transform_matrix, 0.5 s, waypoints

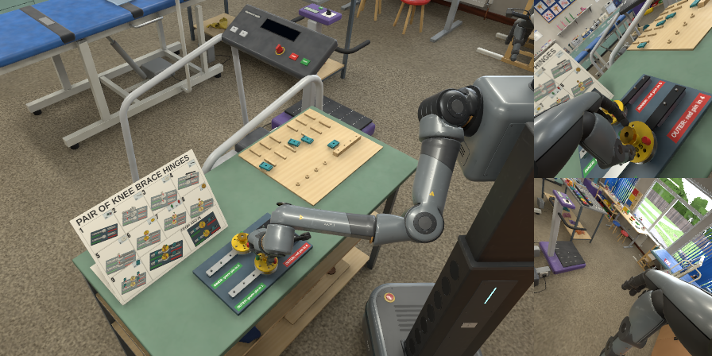R 471 -153 476, 0 -1 -100, 94 -34 0, 96, tips 17 -13 122, 29 106 123, 6 107 125, -18 107 121. L -71 675 87, -1 -1 -100, -87 -50 1, 19, tips 16 -22 123, 25 -68 124, 6 -45 64, -14 -42 57. Base. Camera -823 680 1142, 72 -1 -70, -1 -100 0
right matrix: 0.345 0.939 -0.004 0.471 0.939 -0.345 -0.009 -0.153 -0.010 -0.001 -1.000 0.476; gripper: 0.096; thumb: 0.017 -0.013 0.122; index: 0.029 0.106 0.123; middle: 0.006 0.107 0.125; ring: -0.018 0.107 0.121
left matrix: 0.496 -0.869 -0.007 -0.071 -0.869 -0.495 -0.012 0.675 0.006 0.012 -1.000 0.087; gripper: 0.019; thumb: 0.016 -0.022 0.123; index: 0.025 -0.068 0.124; middle: 0.006 -0.045 0.064; ring: -0.014 -0.042 0.057
base: 0.000 0.000 0.000

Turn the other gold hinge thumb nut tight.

right matrix: 0.344 0.939 -0.004 0.472 0.939 -0.344 -0.008 -0.153 -0.009 -0.001 -1.000 0.476
left matrix: 1.000 -0.020 -0.005 -0.074 -0.020 -1.000 -0.007 0.673 -0.005 0.007 -1.000 0.088; thumb: 0.017 -0.022 0.123; index: 0.025 -0.070 0.124; middle: 0.006 -0.044 0.074; ring: -0.013 -0.040 0.065
